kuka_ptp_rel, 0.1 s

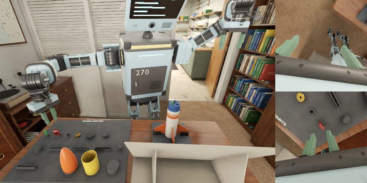R joints 113 95 -102 101 -91 90 -46, 327 -587 123, -1 0 -100, 78 -62 -1, 28. L joints 3 118 42 106 -52 109 -145, 316 392 421, 0 0 -100, 0 -100 0, 110. Torso joints 500. Base. Camera 910 -275 521, -87 20 -45, 23 97 -2

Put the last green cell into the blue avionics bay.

R: PTP_REL {A1 -0.46, A2 0.23, A3 -1.41, A4 -2.47, A5 -0.22, A6 -1.91, A7 -0.97}
L: PTP_REL {A1 -0.01, A2 -0.01, A3 -0.03, A4 -0.04, A5 -0.03, A6 0.00, A7 -0.05}
